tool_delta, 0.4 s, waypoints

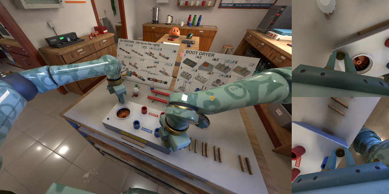R 88 400 153, -2 100 -1, 30 -1 -95, 25. L -140 398 387, 4 100 0, 55 -2 -84, 25. Base. Camera 494, 0 70 72, 100 0 0

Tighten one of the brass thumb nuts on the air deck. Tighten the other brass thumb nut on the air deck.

R501500499499501595494 L500500501501500595494 B500500500
